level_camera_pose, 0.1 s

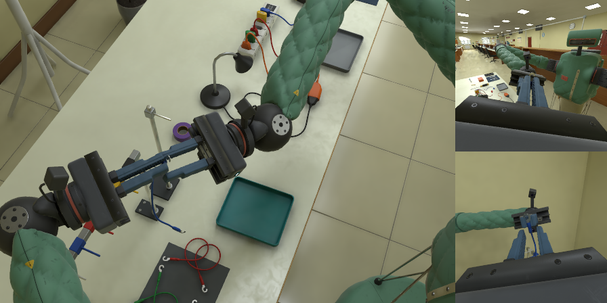R -99 618 346, -82 -23 -52, -47 -24 85, 24. L -108 593 334, 88 -3 47, 47 24 -85, 6. Camera 1079, 0 86 52, 100 0 0
R475654337418477448453476585024 L473648334588497547547524415006

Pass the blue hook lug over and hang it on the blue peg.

R475654336 L473648334588497547547524415005
